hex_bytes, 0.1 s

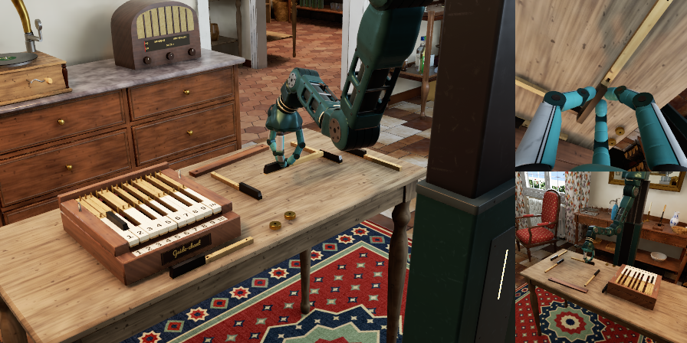R 55 598 1440, 0 100 0, 68 0 -73, 13, tips 0 -18 152, 12 7 151, -10 6 152. Base. Camera 680, -1 40 92, 100 3 0

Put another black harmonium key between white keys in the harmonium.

7437DA7B98078066FDFFF800800800800800800800800800800800800
